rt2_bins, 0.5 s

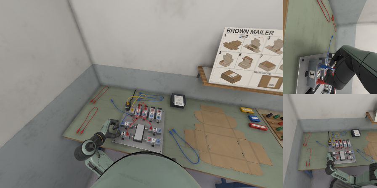R 399 193 92, 37 -66 -65, 87 50 -1, 6, tips 22 38 128, 24 74 131, 8 53 89, -13 48 79. Base. Head 7 46. Camera 110 9 755, 69 8 -72, 11 -99 0

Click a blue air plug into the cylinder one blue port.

0 128 128 126 128 128 128 254 128 131 128 129 123 128 128 128 128 128 128 128 128 128 128 128 128
